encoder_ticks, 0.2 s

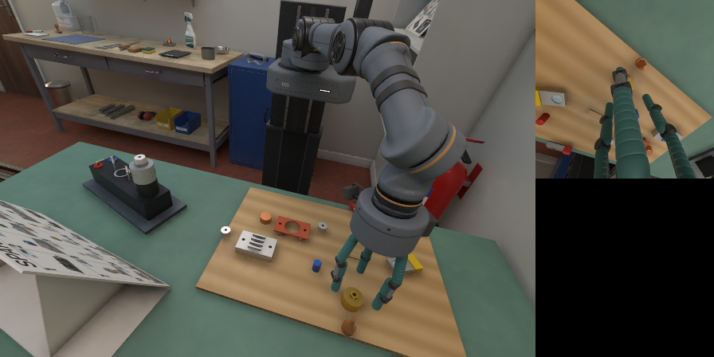R joints -19 -4 77 39 -20 71 -76, 697 256 69, 5 2 -100, 98 -19 5, 72. Torso joints 888. Base. Camera 1008 124 507, -78 -16 -60, -26 96 8
1833,2005,2927,2491,1826,2857,1180,72,888,0,0,2048

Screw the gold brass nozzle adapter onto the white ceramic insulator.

1837,2001,2915,2521,1836,2828,1189,54,888,0,0,2048
